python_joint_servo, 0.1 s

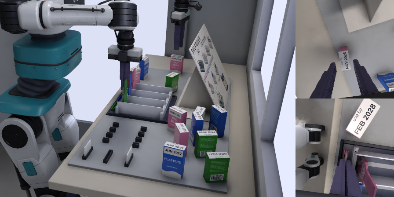R joints 93 -8 -107 96 -89 72 17, 308 101 53, 0 0 -100, 100 -6 0, 2. L joints 94 64 -94 83 92 -90 3, 495 436 147, 1 0 -100, -26 -97 0, 42. Torso joints 389. Base. Camera 584 -1228 632, -12 90 -42, 99 15 5
right.servo_j([1.620, -0.135, -1.872, 1.679, -1.552, 1.262, 0.295])
right.gripper.move(0.002)
left.servo_j([1.642, 1.119, -1.634, 1.440, 1.600, -1.571, 0.056])
left.gripper.move(0.042)
torso.move(0.389)
base.move(0.000, 0.000, 0.000)

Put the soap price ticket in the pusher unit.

right.servo_j([1.619, -0.135, -1.874, 1.678, -1.553, 1.261, 0.295])
right.gripper.move(0.017)
left.servo_j([1.642, 1.119, -1.633, 1.440, 1.601, -1.572, 0.055])
